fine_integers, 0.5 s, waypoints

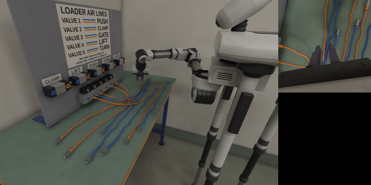R 677 -182 119, 22 -44 -87, -89 -45 0, 22. Base. Camera 276 750 503, 36 -82 -44, -91 -41 2
67743,-18221,11930,23822,-14725,6305,2241,0,0,0

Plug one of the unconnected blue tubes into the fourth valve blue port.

64424,-28420,5254,20032,-18674,5268,2241,-5,-1,0
